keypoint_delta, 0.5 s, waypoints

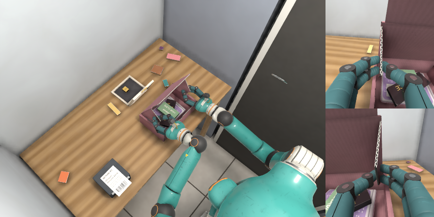R 138 1095 685, -75 5 66, 66 0 75, 0, tips 0 -9 145, 12 7 146, -12 6 146. L 3 1068 516, -69 36 63, 67 -2 74, 0, tips 0 8 145, 12 -6 146, -12 -6 146. Base. Camera 2023, 2 88 47, 100 -3 0

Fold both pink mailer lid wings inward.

R503501506499500499499500499t500514493i500489495m500493497 L496501498505502504498501496t500504500i500495500m500496500 B500500500
